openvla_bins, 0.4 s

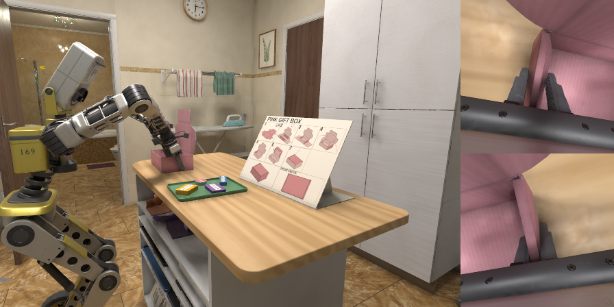R -234 64 1309, 35 88 33, 45 15 -88, 9. L -336 3 1501, 41 87 27, 43 8 -90, 27. Base. Camera 319, 0 -98 -18

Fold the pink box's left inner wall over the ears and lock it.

128 128 128 128 128 128 0 126 126 131 144 121 134 26 128 128 128
